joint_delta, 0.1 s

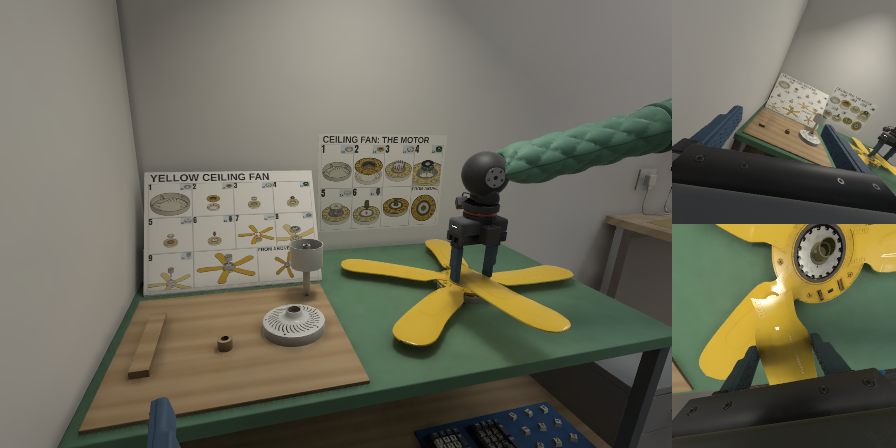R joints 78 78 -99 125 76 -74 -105, 558 -420 103, 0 0 -100, -45 -90 0, 72. L joints -23 -3 21 144 -109 47 -40, 508 285 213, 91 -41 8, -42 -89 20, 110. Torso joints 758. Base. Camera 277 292 416, 66 -69 -29, -72 -69 3

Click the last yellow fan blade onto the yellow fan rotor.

R491530497500496512382485
